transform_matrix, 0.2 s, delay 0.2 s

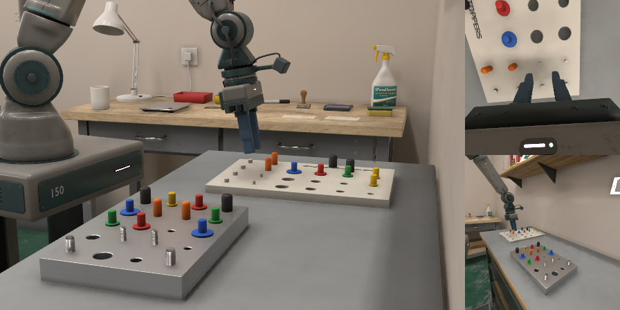R 461 165 80, 18 2 -98, 15 -99 0, 31. Camera 941 -878 315, -44 87 -22, 89 45 0
matrix: 0.973 0.146 0.179 0.461 0.144 -0.989 0.023 0.165 0.181 0.003 -0.984 0.080; gripper: 0.031

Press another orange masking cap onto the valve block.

matrix: 0.972 0.148 0.180 0.468 0.146 -0.989 0.025 0.227 0.182 0.002 -0.983 0.074
